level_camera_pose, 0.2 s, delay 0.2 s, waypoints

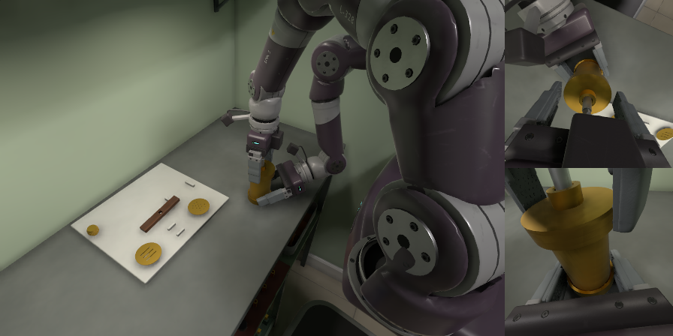R 38 555 545, -90 37 -21, -23 1 97, 66. L 40 462 545, 1 100 -1, -38 0 -93, 83. Base. Camera 575, 2 65 76, 100 -4 0
R510639386410537479477501597066 L510616386501600499462500407083 B500500500

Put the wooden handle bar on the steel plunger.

R509639386410538478477502597056 L496609382496600506507506400044
